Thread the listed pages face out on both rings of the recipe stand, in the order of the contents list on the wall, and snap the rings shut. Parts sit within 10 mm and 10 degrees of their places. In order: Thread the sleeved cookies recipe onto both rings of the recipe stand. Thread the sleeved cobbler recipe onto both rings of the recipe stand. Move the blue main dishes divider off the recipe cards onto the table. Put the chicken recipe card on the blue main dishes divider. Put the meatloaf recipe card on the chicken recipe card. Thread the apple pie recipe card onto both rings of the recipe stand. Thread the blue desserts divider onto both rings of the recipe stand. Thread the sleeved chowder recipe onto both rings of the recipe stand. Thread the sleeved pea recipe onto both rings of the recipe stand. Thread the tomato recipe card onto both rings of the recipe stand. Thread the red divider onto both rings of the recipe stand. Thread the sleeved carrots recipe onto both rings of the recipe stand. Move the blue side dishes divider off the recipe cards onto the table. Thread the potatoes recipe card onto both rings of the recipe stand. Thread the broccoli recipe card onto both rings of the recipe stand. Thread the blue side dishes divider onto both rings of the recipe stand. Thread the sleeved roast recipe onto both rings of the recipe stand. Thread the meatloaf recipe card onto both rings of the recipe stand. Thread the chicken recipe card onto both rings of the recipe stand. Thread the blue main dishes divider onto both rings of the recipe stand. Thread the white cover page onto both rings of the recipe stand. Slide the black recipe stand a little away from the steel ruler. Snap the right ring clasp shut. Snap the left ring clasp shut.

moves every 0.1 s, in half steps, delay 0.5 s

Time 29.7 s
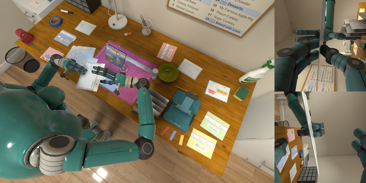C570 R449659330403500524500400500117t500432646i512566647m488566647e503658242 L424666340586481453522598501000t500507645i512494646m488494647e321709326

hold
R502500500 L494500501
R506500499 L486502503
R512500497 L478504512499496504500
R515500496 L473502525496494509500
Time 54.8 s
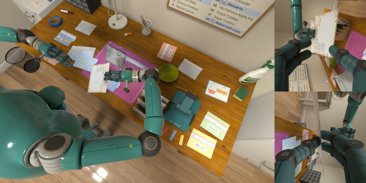C570 R458659328403521514478403493000t500494645i512507646m488507646e508639247 L409650345584528453472596507030t500524645i512477647m488477647e286629375

hold
hold
hold
hold
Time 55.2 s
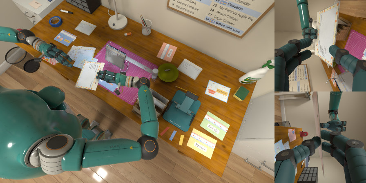C570 R449659330403500523500400500000t500493645i512506646m488507646e507648243 L409650345584528453472596507030t500524645i512477647m488477647e286630375

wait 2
Rm500492496 L500510502498500492500
L504522501496500483500
R500502500 L508538500494502469500
L512548499493502456500
L518554497492500453500
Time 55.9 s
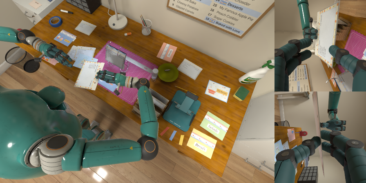C570 R449659330403500524500400500000t500493645i512506646m488507646e507648243 L409650345584528453472596507030t500524645i512477647m488477647e286630375

L525548494493498458500
L533530485495498472500
L538510480498500486500
L534500481
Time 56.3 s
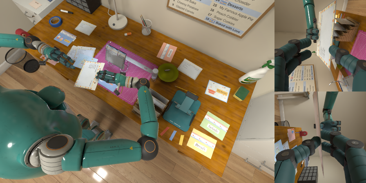C570 R449660330403500524500400500000t500493645i512506646m488507646e507648243 L411655345586512451488599504030t500524645i512477647m488477647e285642374

R500500500 L527498485500500500500
L514498492
hold
L500500500
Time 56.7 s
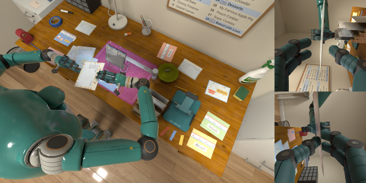C570 R449660330403500524500400500000t500493645i512506646m488507646e507648243 L416663343587487452514599499030t500524645i512477647m488477647e290674363

hold
Lt500496500i500505500m500505500
Lt500495500i500506500m500506500
Lt500495500i500506500m500506500
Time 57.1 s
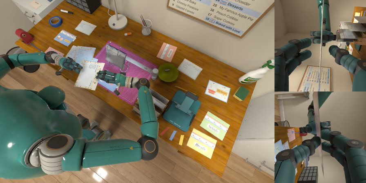C570 R449659330403500524500400500000t500493645i512506646m488507646e507648243 L421663340586487452515599499030t500524645i512477647m488477647e296676365

Ri500490495 Lt500495500i500506500m500506500
Lt500495500i500506500m500506500
Lt500495500i500506500m500506500
Lt500495500i500506500m500506500
Lt500495500i500506500m500506500
Lt500495500i500506499m500506499
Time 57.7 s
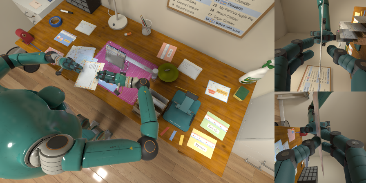C570 R449659330403500524500400500000t500493645i512506646m488507646e507648243 L421663340586487452515599499020t500519645i512482647m488482647e296676365

Lt500495500i500506499m500506499
Lt500495500m500504500
Lt500497499m500502499
Lt500492495i500507496m500507496
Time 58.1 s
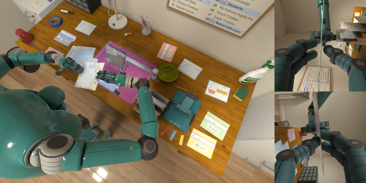C570 R449659330403500524500400500000t500493645i512506646m488507646e507648243 L421663340586487452515599499008t500513645i512489647m488489647e296676365

Lt500486492i500511494m500511494
Lt500485492i500512494m500512494
Rt500506498i500493497m500494498
Rt500502499i500498499m500498499
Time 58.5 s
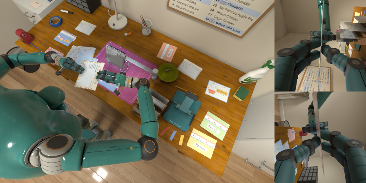C570 R449659330403500524500400500000t500493645i512506646m488507646e507648243 L421663340586487452515599499000t500508645i512495646m488494646e296676365

Rt500499500i500501500m500501500
Rt500498500i500502500m500502500
Rt500497500i500503500m500503500
Rt500496500i500504500m500504500
Rt500488500i500512500m500512500
Rt500481500i500519500m500519500
Rt500475500i500525500m500525500
Rt500473500i500527500m500527500
Rt500473500i500528500m500528500
Rt500475500i500528500m500528500
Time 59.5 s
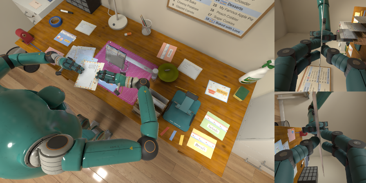C570 R449659330403500524500400500003t500490645i512510647m488511647e507648243 L421663340586487452515599499000t500508645i512495646m488495646e296676365

Rt500476499i500523499m500524499
Ri500516499m500515499
Rt500491499
Rt500496500
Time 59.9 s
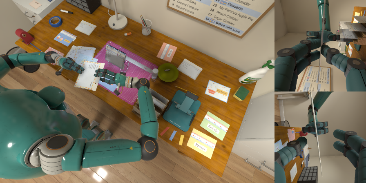C570 R449659330403500524500400500054t500464646i512534647m488535647e507648243 L421663340586487452515599499000t500508645i512495646m488495646e296676365

hold
hold
hold
Rt500501500
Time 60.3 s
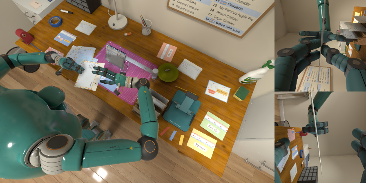C570 R449659330403500524500400500113t500434646i512564647m488565647e507648243 L421663340586487452515599499000t500508645i512495646m488495646e296676365

hold
hold
L498500500
R504500499 L488502503
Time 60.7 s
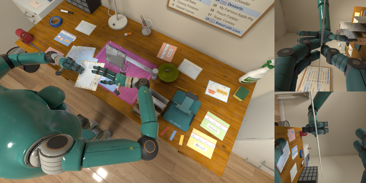C570 R449659330403500524500400500119t500431646i512567647m488567647e507648243 L421663340586487452515599499000t500508645i512495646m488495646e296676365

R508500498 L478502510499498502500
R514500497 L480498528494488508500
R517500496 L491492544489476513500
R521500495 L509488549486464510500
R524500496500502500500 L527488547485456504500
R526502495500506500500 L533488541485452498500
R525504494498512499500 L532488535486452493500
